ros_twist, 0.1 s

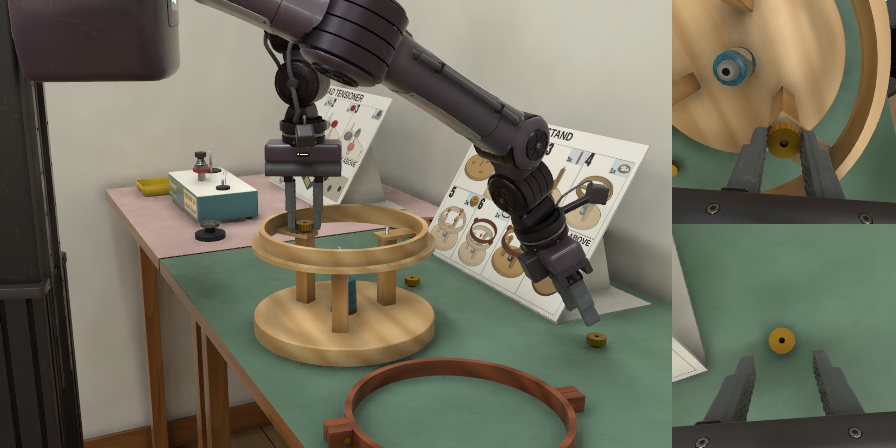R 686 -162 61, 49 2 -87, 4 -100 0, 46. L 314 2 157, 0 1 -100, -99 15 0, 26. Base. Camera 218 -1120 471, 12 95 -27, 99 -13 0

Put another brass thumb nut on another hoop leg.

right_twist: {linear: {x: -0.001, y: -0.004, z: 0.000}, angular: {x: 0.00, y: 0.00, z: 0.00}}
right_gripper: {position: 0.046}
left_twist: {linear: {x: 0.000, y: 0.000, z: 0.000}, angular: {x: 0.01, y: -0.01, z: -0.43}}
left_gripper: {position: 0.013}
cmd_vel: {linear: {x: 0.000, y: 0.000}, angular: {z: 0.00}}
